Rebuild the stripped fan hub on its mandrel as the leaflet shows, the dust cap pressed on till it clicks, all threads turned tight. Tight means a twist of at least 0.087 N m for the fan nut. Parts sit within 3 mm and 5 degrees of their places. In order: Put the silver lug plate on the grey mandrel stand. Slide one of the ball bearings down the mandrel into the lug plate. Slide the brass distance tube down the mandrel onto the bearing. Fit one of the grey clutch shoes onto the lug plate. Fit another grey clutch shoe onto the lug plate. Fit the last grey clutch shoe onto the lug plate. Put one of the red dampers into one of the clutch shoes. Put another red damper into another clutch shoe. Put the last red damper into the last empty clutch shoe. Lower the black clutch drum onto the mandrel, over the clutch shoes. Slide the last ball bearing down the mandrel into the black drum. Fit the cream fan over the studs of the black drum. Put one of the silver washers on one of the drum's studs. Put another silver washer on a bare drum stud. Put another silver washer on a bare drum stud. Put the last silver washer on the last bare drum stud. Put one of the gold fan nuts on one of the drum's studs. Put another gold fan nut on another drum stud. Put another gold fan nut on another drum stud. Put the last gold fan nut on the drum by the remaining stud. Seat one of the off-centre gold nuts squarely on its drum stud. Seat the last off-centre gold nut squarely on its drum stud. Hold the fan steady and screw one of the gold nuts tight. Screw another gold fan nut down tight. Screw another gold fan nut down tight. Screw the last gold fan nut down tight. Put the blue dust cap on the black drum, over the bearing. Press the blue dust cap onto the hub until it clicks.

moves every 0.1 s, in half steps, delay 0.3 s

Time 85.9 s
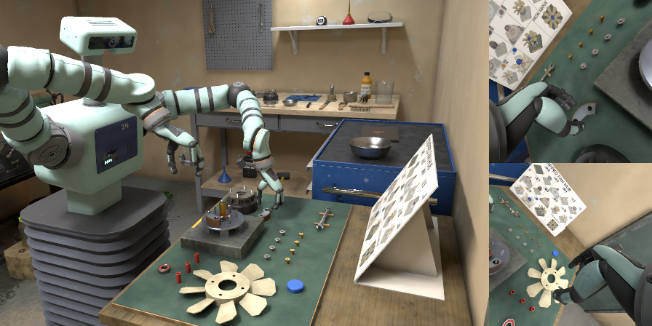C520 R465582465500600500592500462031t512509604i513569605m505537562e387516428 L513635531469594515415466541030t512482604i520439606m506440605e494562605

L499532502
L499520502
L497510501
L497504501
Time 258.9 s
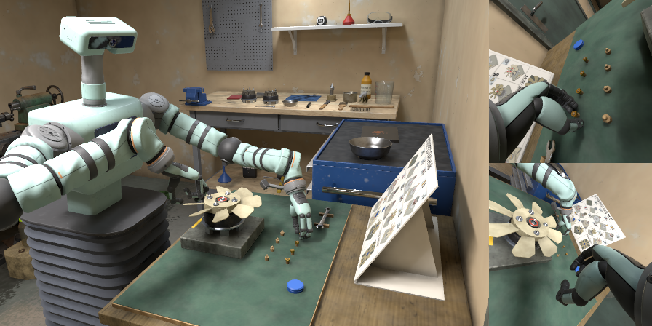C520 R465602464500600500598500521014t514520591i514558592m506536562e390573409 L535643500500600500462500592020t512477604i520445605m506445605e486606582

Lt500497500i500502500m500503500
L498496503t500495500i500505500m500505500
Lt500495500m500506500
Lt500495500i500505500m500506500
Lt500496500i500505500m500506500
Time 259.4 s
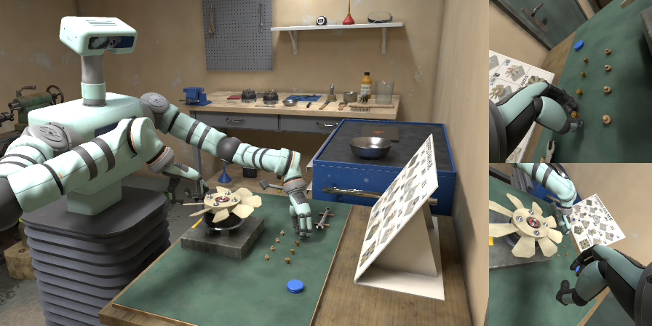C520 R465602464500600500598500521014t514520591i514558592m506536562e390573409 L535643500500600500462500592017t513476604i520446605m506446605e486606582

Lt500496500i500505500m500502500
Lt500499500i500505500m500500499
Lt500498499i500501499m499503498
Lt501493498i499502499m499506498
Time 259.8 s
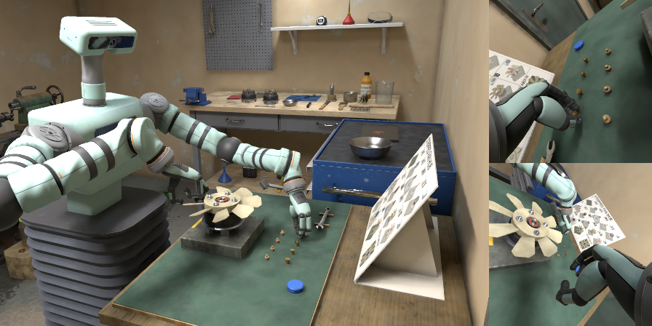C520 R465602464500600500598500521014t514520591i514558592m506536562e390573409 L535643500500600500462500592007t513471605i520452606m506452606e486606582

Lt501490496i499502498m499508497
Li499503499
L499492502
L499484502t499493498
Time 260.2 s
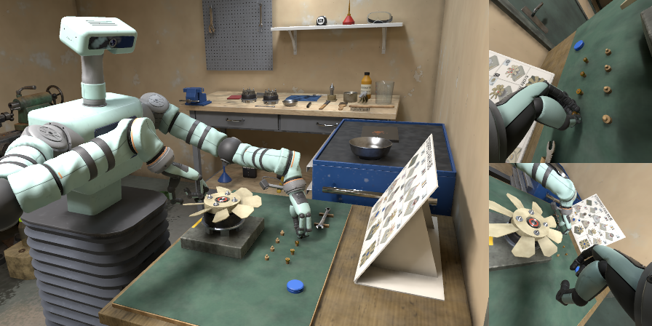C520 R465602464500600500598500521014t514520591i514558592m506536562e390573409 L535643500500600500462500592004t513469604i520454605m505452606e486606582

L498474503t498493498
L498462503m500507497
L496438502
L490412501
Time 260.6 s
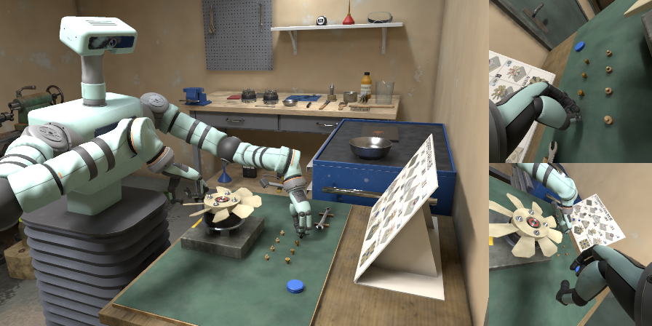C520 R465602464500600500598500521014t514520591i514558592m506536562e390573409 L535641500500600500462500592002t514468604i519455605m505452606e486605582

L471402501500496500500
L450408502500492500500t498491496i500502499m500508496
L426426502502488501500t498489496i500503499
L407444502501484503500m499509496
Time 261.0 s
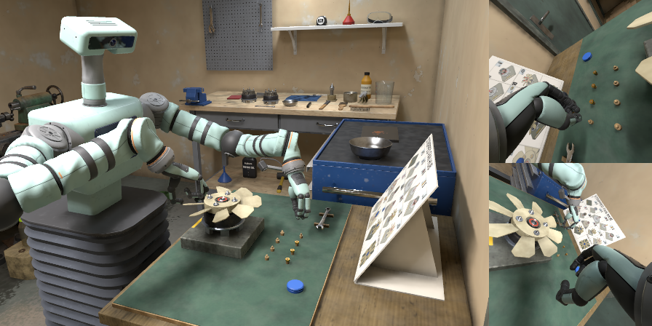C520 R465602464500600500598500522014t514520591i514558592m506536562e390573409 L534626500500600500461500592002t514468604i519455605m505452606e489600583

L398456501499484502500e502494508
L396466502502484501500i499501499
L394472501502482501500t497490496m499510495
L397478500501482503500
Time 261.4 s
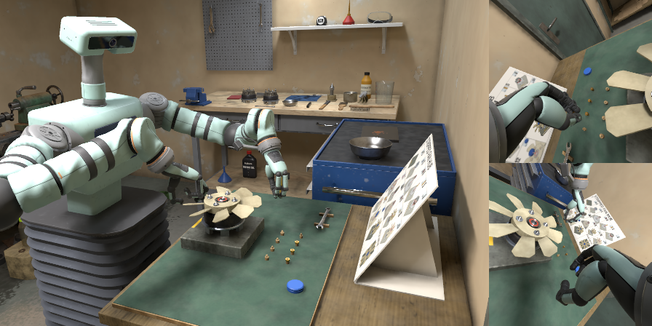C520 R465602464500600500598500521014t514520591i514558592m506536562e390573409 L516612500501600500452501588000t514468604i520457604m506452606e491595587

L423500500501488503500
L452522501501494503500
L476522501
L492510502t496493497i500500501
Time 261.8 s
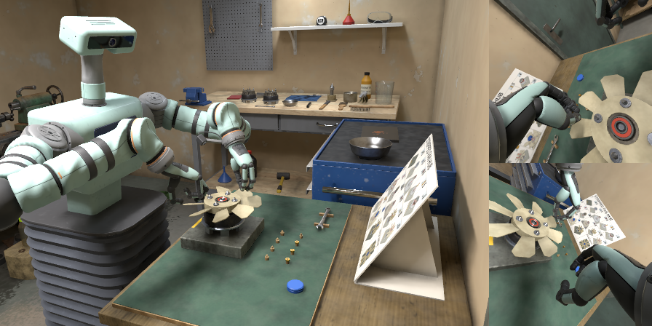C520 R465602464500600500598500521014t514520591i514558592m506536562e390573409 L495607500501600500441501581000t514467603i519457604m505452606e492592587

Lt496495498i501499501m500509496
hold
hold
L495500504500498500500t498495498i500498500m500507496
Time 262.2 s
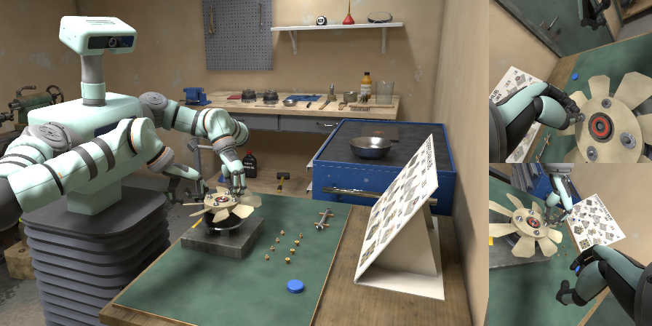C520 R465602464500600500598500521014t514520591i514558592m506536562e390573409 L490611499500600500440500580000t513467603i519456604m504452606e491593586

L492506505t498497499i499500500m501506497
L495506504
L498504503t499495499
L498504503m499505498
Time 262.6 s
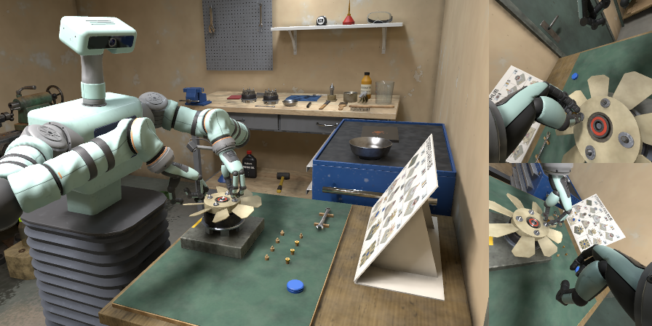C520 R465602464500600500598500521014t514520591i514558592m506536562e390573409 L490612500500600500439500579003t512469604i520455605m505452606e491593587

L498504503
Lt499493498
L499500502
Lt500492497i500501499m500506497
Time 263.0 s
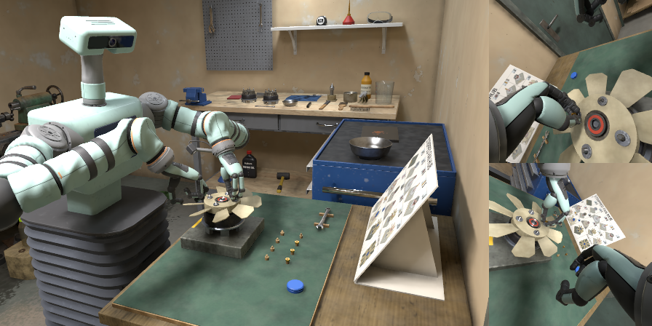C520 R465602464500600500598500521014t514520591i514558592m506536562e390573409 L490613500500600500439500579004t512470604i519455605m506453606e491594587

Lt500491497i500502499
Lt500489496i500502499m500507497
Lt500488496i500502499
Lt500491497m499506498
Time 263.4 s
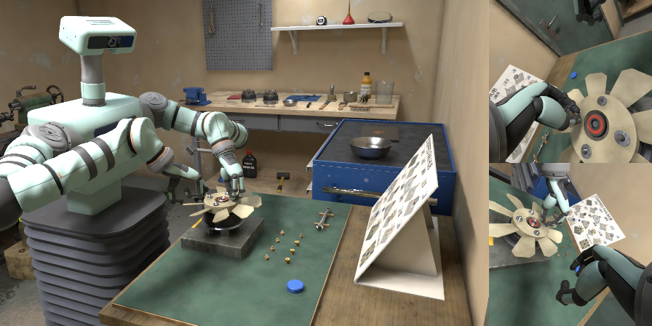C520 R465602464500600500598500521014t514520591i514558592m506536562e390573409 L490613500500600500439500579003t512470604i519456604m505453605e491595587

Lt500497499i499500500m500502499
Lt500501500i500498501m500499500
Lt499502500i500497501
Lt499502500i501497500m500498500
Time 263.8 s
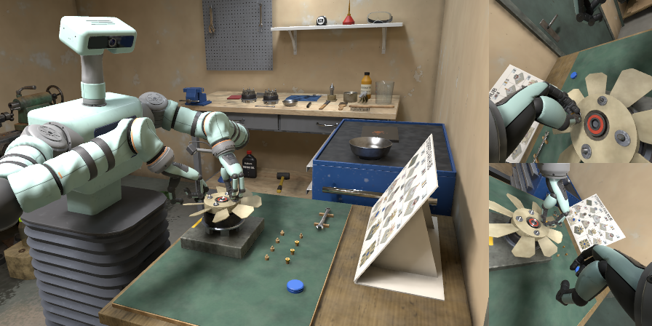C520 R465602464500600500598500521014t514520591i514558592m506536562e390573409 L490613500500600500439500579002t513469604i519458603m505453605e491595587

Lt500502500i500497500m500497500
Lt500504500i500496500m500495500
Lm500494501
Lt500502500m500495501
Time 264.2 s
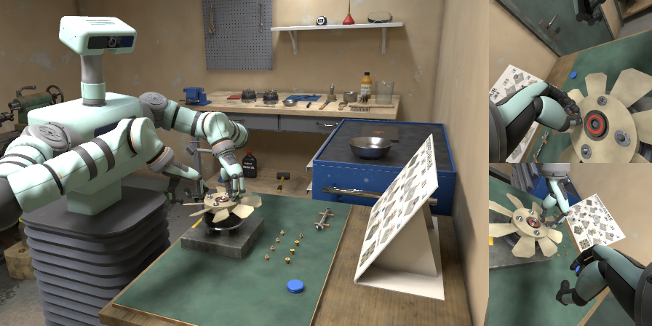C520 R465602464500600500598500521014t514520591i514558592m506536562e390573409 L490613500500600500439500579006t512472604i519455604m506452605e491595587

Lm500496501
Lt500499500
L499488502i500498500
L496478502i501497501m500501500
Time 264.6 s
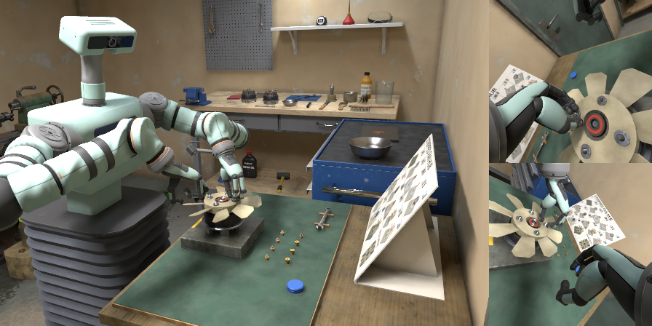C520 R465602464500600500598500521014t514520591i514558592m506536562e390573409 L490614500500600500439500579013t512475604i519451604m506447605e491595587

L496474502i501497501e502492492
L499472502t500501500i501497501
L499480502
hold
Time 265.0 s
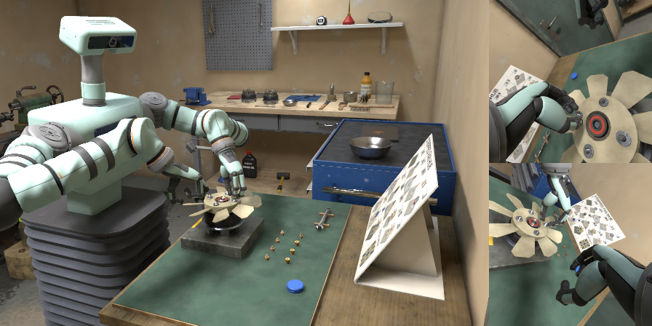C520 R465602464500600500598500521014t514520591i514558592m506536562e390573409 L489611500500600500439500579015t512474604i520449605m506446605e491593587

L498494503
hold
hold
L499498502
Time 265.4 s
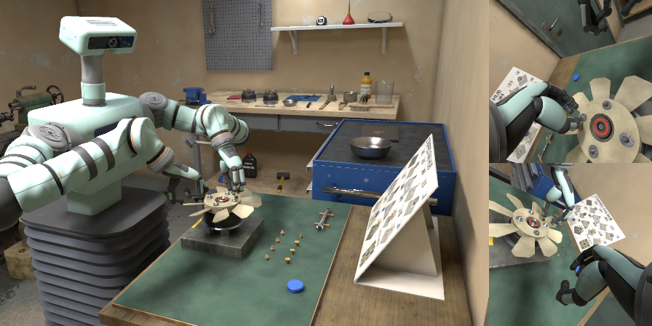C520 R465602464500600500598500521014t514520591i514558592m506536562e390573409 L490608500500600500439500579016t512475604i520447605m506446605e492592586

hold
Rt500498503i500504504m499500504
Rt500490510i500513512m499502518
Rt501480514i502524513m499519536
Rt501475510i505524508m500546538
Rt499479503i505517501m501546525
Rt498488499i504508499m501532509
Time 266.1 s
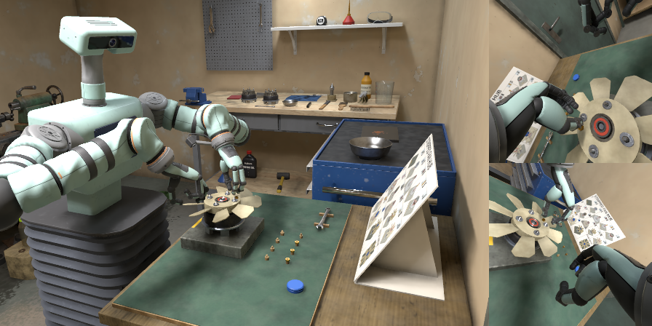C520 R465602464500600500598500521019t514518595i514563597m505536568e390573409 L490608500500600500439500579016t512475604i520447605m506446605e492592586

Rt498494498m501517500
hold
R501498503t499503501i501497501m500499499 L499496506
R521508504500498500500t499509501i501492500m500490499 L502490527498502499500
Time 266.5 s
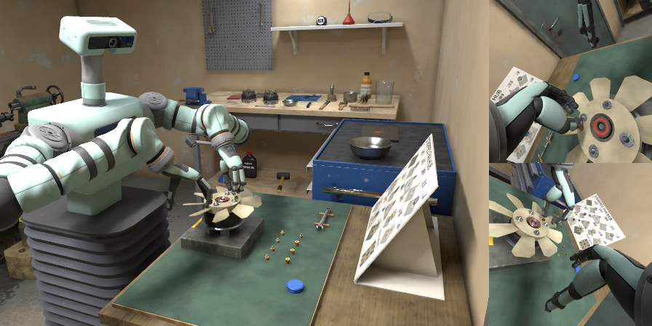C520 R465602464500600500598500521080t514492604i519588605m505581606e390573409 L490608500500600500439500579016t512475604i520447605m506446605e492592586

R545520507500496500500t500514501i500489500m500489500 L508484552
R569530510498494499500t500513500i500490499m500488500 L515478575500504500500
R584536512498492499500t500510500i500490500m500488500 L519474591502506501500
R590540510498492499500t500511500i500488500m500488500 L518472600502506501500e489490594
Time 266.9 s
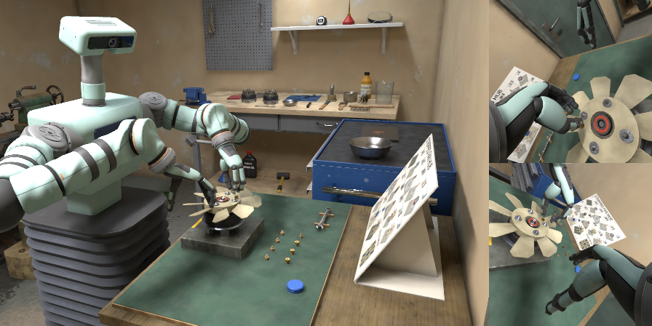C520 R467603464500600500598500522078t513493604i520584606m505584605e392574409 L490607502500600500440500580016t512475604i520447605m506446605e492591588

R591540509498492499500t500514500i500488500m500488500 L517470599500506500500e482492594
R589540508499492497500t500512500i500488500m500488500 L517472599500506500500e475490595
R588540509499492497500t500510500i500489500m500492500 L517478595502506501500e469490589
R589540508499494497500t500503500i500495500m500495500 L512498573e468502567
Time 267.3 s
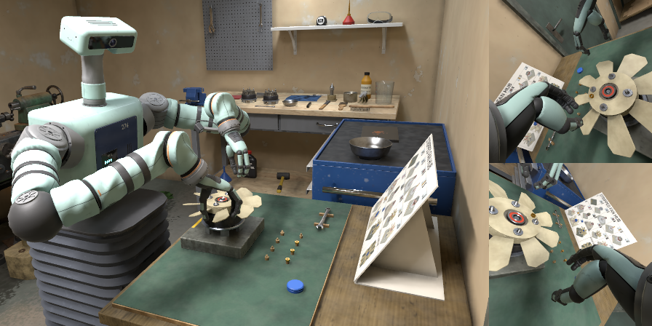C520 R485611466499600500596501528049t513508605i520570605m505569605e406583415 L494602521500600499442501582016t512475604i520447605m506446605e491589607

R589542508499494497500t500504500i500496500m500496500 L507516546503502499500e474516543
R587546507499492497500t500501500m500498500 L504516521
R578550506499494497500t501506499i500496499m500497499 L501506506502500501500
R550550503499496497500t500501500i500499500m500499500 L498500499
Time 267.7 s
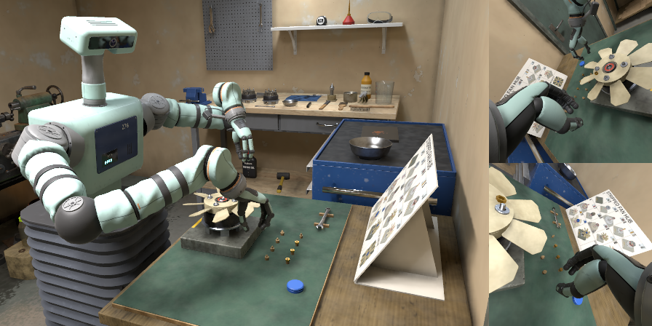C520 R505621467499600500594501533024t513520605i520557605m505558605e420590425 L497599540500600499446501584016t512475604i520447605m506446605e485588626

R523546500t500501500 L496498500
R504528500
R498510499
hold
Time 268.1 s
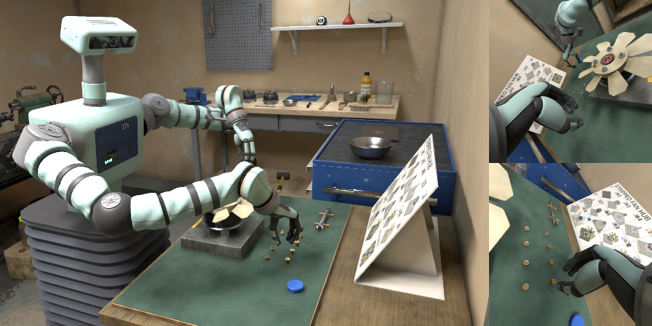C520 R522632469499600500592501538018t513524604i520554605m505555605e431594438 L498602543500600500446500584016t512475604i520447605m506446605e483590629

hold
hold
hold
hold
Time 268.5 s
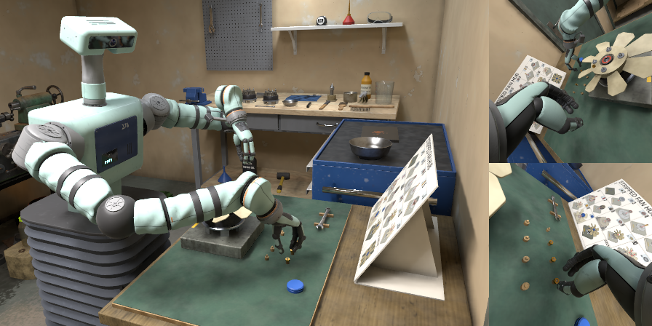C520 R523637469500600500592500538019t513523605i520555605m505555605e431596440 L498602543500600500446500584016t512475604i520447605m506446605e483590629

R495496497 L497496498
hold
hold
hold
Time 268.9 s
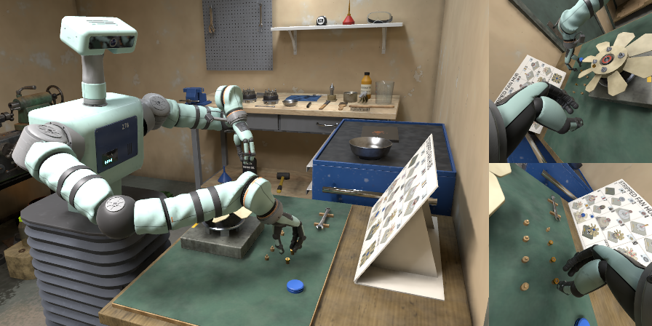C520 R523637469500600500592500538019t513523605i520555605m505555605e431596440 L498602543500600500446500584016t512475604i520447605m506446605e483590629

R497518501
R496536500
R497532498
R498520499
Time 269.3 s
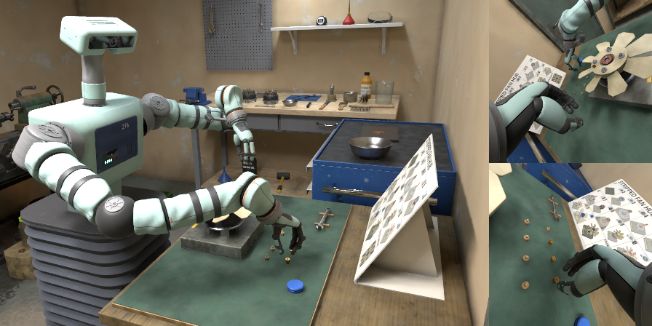C520 R523637468500600500592500538019t513523605i520555605m505555605e431596439 L498602542500600500446500584016t512475604i520447605m506446605e483590629

R497510501
R496504500
hold
hold
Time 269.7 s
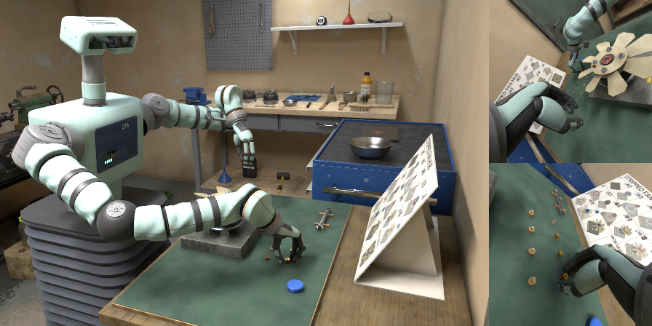C520 R523644468500600500592500538019t513523605i520555605m505555605e431599441 L498602542500600500446500584016t512475604i520447605m506446605e483590629

R497494501
R499490502
hold
hold
R496496500
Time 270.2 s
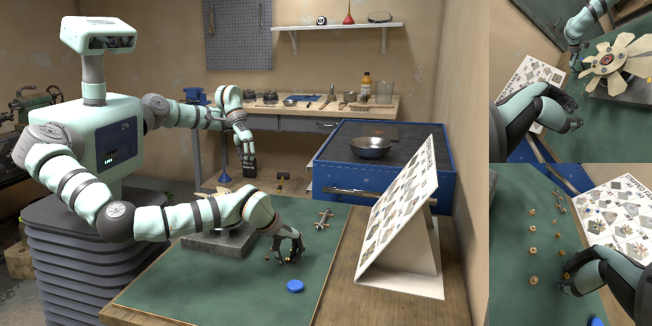C520 R523644469500600500592500538019t513523605i520555605m505555605e430600441 L498602542500600500446500584016t512475604i520447605m506446605e483590629

hold
hold
hold
Rt500505500i500494500m500495500
hold
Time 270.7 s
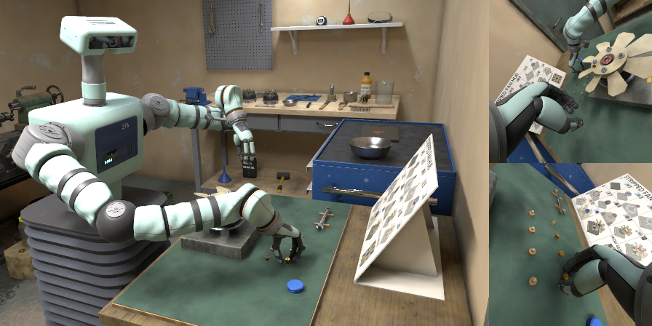C520 R523644469500600500592500538019t513523605i520555605m505555605e430600441 L498602542500600500446500584016t512475604i520447605m506446605e483590629

Rt500505500i500494500m500494500
Rt500505500i500494500m500494500
Rt500505500i500494500m500494500
Rt500505500i500493500m500494500
Rt500504499i499497499m500498499
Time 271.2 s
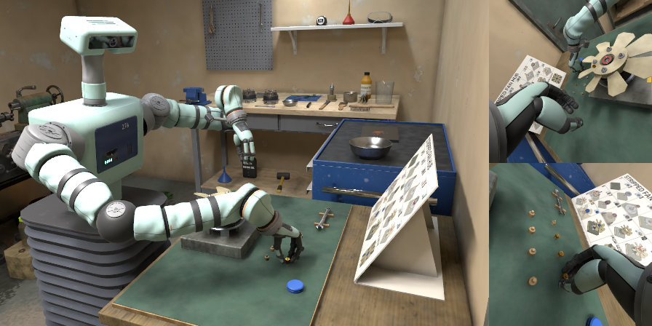C520 R523644469500600500592500538008t513528605i520549606m505549606e430600441 L498602542500600500446500584016t512475604i520447605m506446605e483590629

Rt501509496i498496497m500498497
Rt502514494i498494497m500496496
hold
R497494501i498492497m499494498
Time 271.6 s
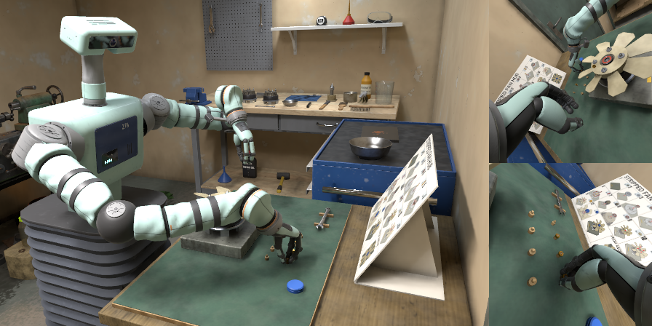C520 R523644469500600500592500538003t513530605i521545606m505545606e430599441 L498602542500600500446500584016t512475604i520447605m506446605e483590629

R497488501t501511496i497491496
R497480501
R497474501
R497454501
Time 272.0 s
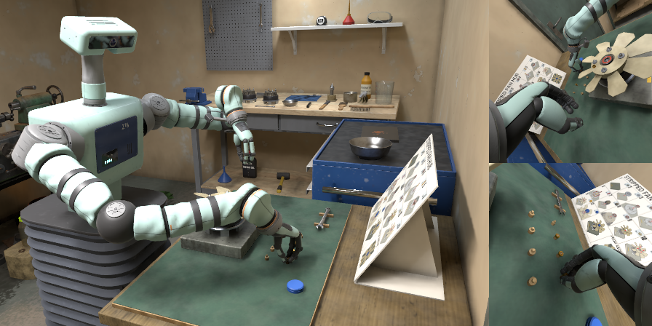C520 R523643469500600500592500538000t513533604i521546606m505544604e431599441 L498602542500600500446500584016t512475604i520447605m506446605e483590629

R494426501
R484408507
R469404516
R451414526
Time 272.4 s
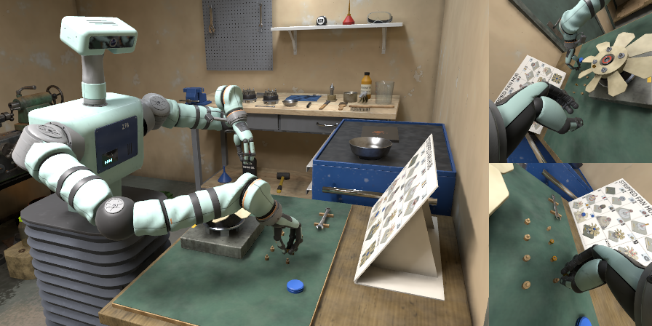C520 R523635469500600500592500538000t513533604i520546605m504544605e431597439 L498602542500600500446500584016t512475604i520447605m506446605e483590629

R435428537
R421444545
R414458548
R412464552
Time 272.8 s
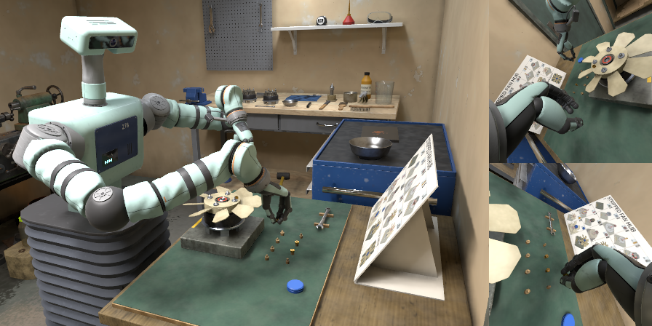C520 R515616473501600500593500538000t513533604i520546605m504544605e429589433 L498602542500600500446500584016t512475604i520447605m506446605e483590629

R412466552
R409472552
R409484552
R427504542
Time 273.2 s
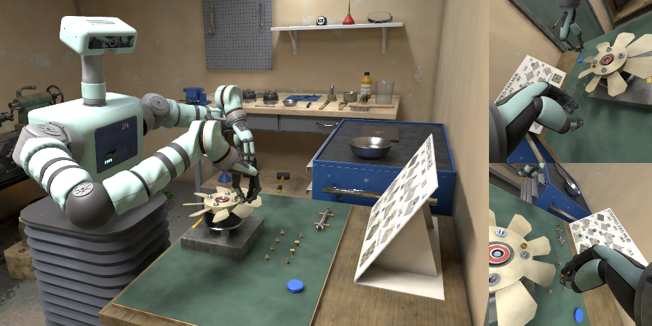C520 R496607484501600499593499538000t513533604i520546605m504544605e423584426 L498602542500600500446500584016t512475604i520447605m506446605e483590629

R457530525
R479536511t500511496i498491496m501497498
R493520503
R497506501
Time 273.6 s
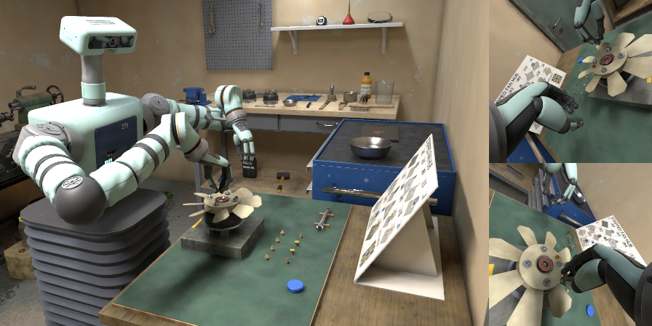C520 R480606494501600499593499538000t513533604i520546605m504544605e420579423 L498602543500600500446500584016t512475604i520447605m506446605e483590629

hold
hold
Rt502512496i498493498m499495498
hold
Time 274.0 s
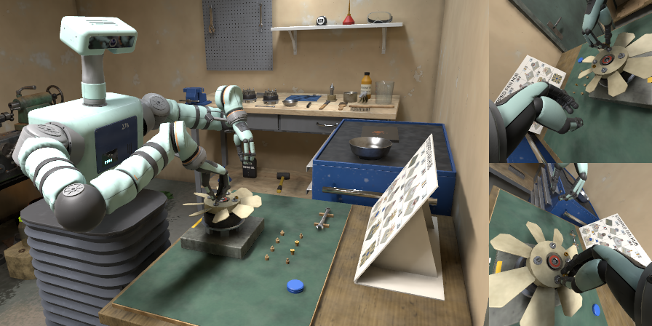C520 R478611494500600500592500538000t512533604i521546605m506545605e420583423 L498602542500600500446500584016t512475604i520447605m506446605e483590629

R496500500
R493502500
R493504500t500510496i497491496
R496506500
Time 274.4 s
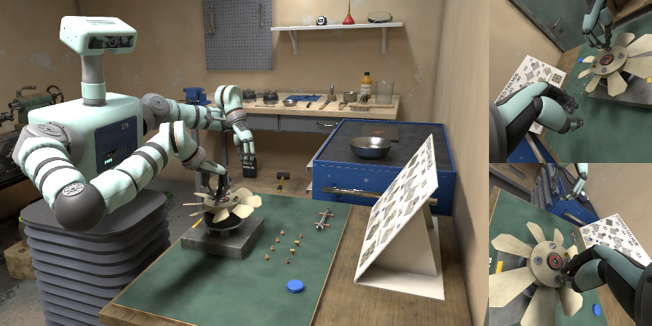C520 R478611494500600500592500538000t513533604i521547606m505545605e420583423 L498602542500600500446500584016t512475604i520447605m506446605e483590629

R498504499
R500504500
Re499516502
R497500501
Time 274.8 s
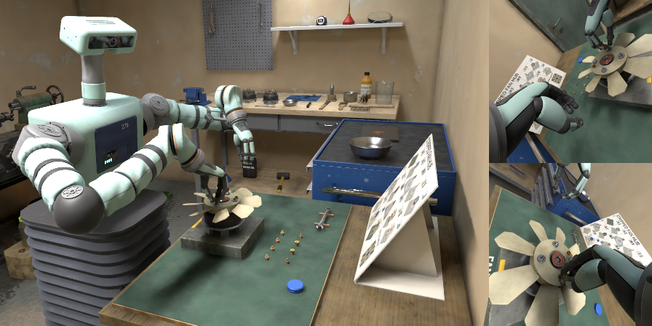C520 R478613494500600500592500538000t513533604i520546605m505545605e419584423 L498602542500600500446500584016t512475604i520447605m506446605e483590629

hold
R497498501499500497500
hold
hold
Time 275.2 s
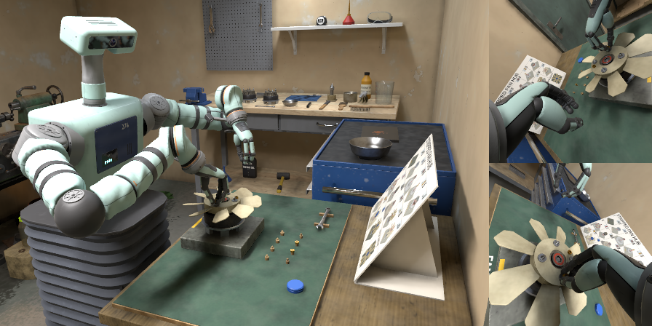C520 R478614494500600500592500538000t512533604i520546605m505544605e419586423 L498602542500600500446500584016t512475604i520447605m506446605e483590629

hold
Rt500506498i499496499m500498499
Rt500501500i500500501m500499500
Rt500499500i500501500m500501500
Rt500498500i500501499m500502500
Rt500498500i500502499m500502500
Rt500497500i500503500m500503500
Rt500495500i500506500m500507500
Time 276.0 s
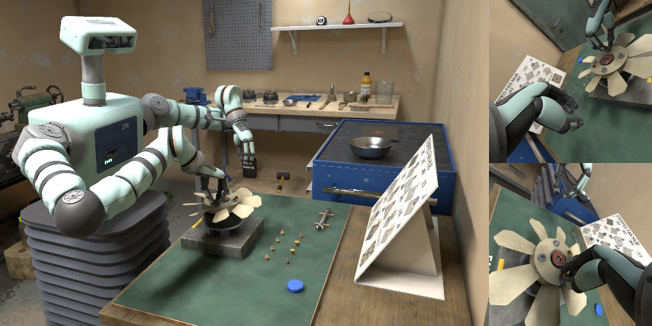C520 R478614494501600500592499538002t512531604i521547606m505545605e419586423 L498602542500600500446500584016t512475604i520447605m506446605e483590629

Ri499505500m500508500
Rm501507500
Ri500501500m501502500
R498488499
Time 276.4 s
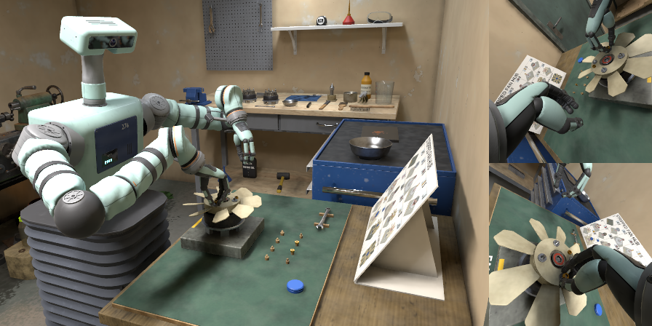C520 R478614494501600500592499538009t512528604i521551606m505549605e419586423 L498602542500600500446500584016t512475604i520447605m506446605e483590629

R501470498500498500500
R520466494500492500500m500499500
R553474483500484500500
R577486474500476500500
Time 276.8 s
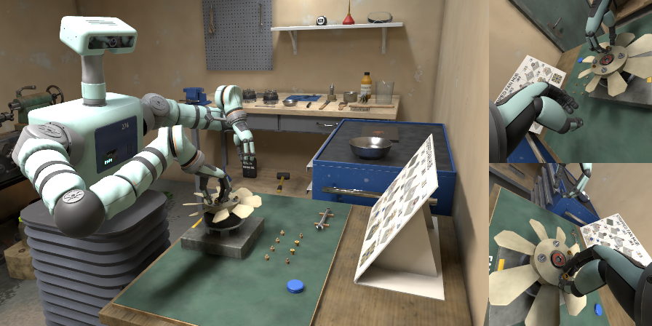C520 R478613494501600500592499538016t512525604i520554605m506555605e419585423 L498602542500600500446500584016t512475604i520447605m506446605e483590629

R588496472500472500500
R592502469500472500500
R592504469499472497500
R590508471499472497500
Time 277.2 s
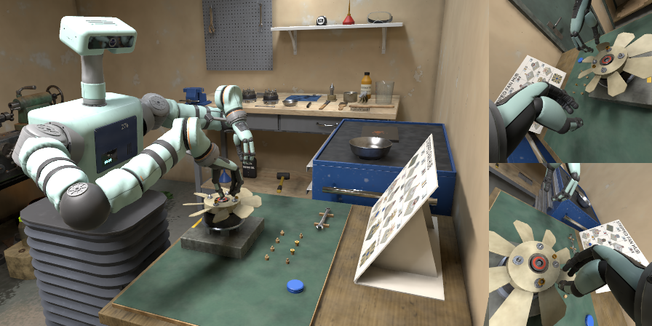C520 R489608491500600500587500549016t512525604i520554605m506554605e422583425 L498602542500600500446500584016t512475604i520447605m506446605e483590629

R590514471499472497500
R582528473499474497500
R570550477499478497500
R550572484499486497500
